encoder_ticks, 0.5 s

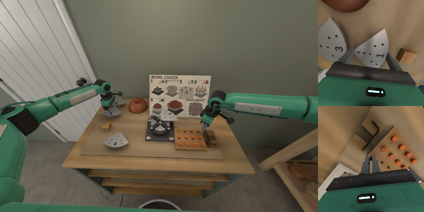R joints 99 51 -111 111 -91 74 -172, 539 -254 87, 1 0 -100, -78 63 0, 8. L joints 79 46 -87 74 84 -83 118, 694 368 54, 0 0 -100, -100 0 0, 95. Torso joints 655. Base. Camera 140 3 603, 75 3 -67, 3 -100 0
3171,2632,780,3316,1016,2889,94,8,2949,2572,1057,2892,3003,1100,3394,95,655,0,0,2048

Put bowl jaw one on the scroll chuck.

3170,2631,779,3315,1015,2888,94,0,3019,2572,1067,2956,3033,1027,3302,86,656,0,0,2048
